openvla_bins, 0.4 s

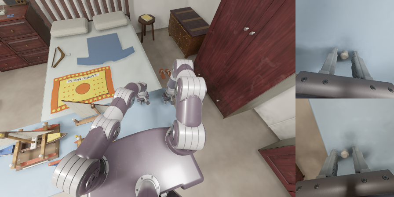R 168 25 1019, 0 50 86, -95 27 -16, 36. L -43 31 1015, 0 50 87, -95 27 -16, 36. Base. Head -18 60. Camera 910, 0 -50 -87

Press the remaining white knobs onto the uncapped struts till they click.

128 128 128 128 128 128 1 128 128 128 128 128 128 0 128 128 128 128 128
